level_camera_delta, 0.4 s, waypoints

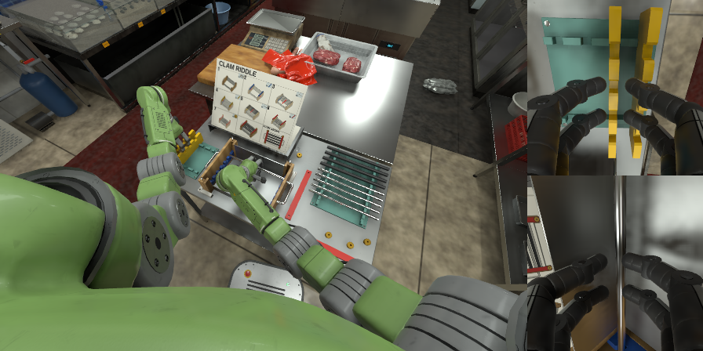R -31 738 467, 31 71 63, -32 70 -64, 13, tips 18 -14 145, 18 14 146, -18 15 146, -18 -15 146. L -376 690 553, 0 100 1, -89 0 45, 17, tips 18 17 146, 18 -17 147, -18 -17 147, -18 17 146. Base. Head 13 60. Camera 789, 0 87 50, 100 0 0

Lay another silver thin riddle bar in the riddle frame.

R628421437486501507505t500499501i500503501m500503501r500498501 L500500500500500500501t500500500i500500500m500500500r500500500 B500500500 E499499
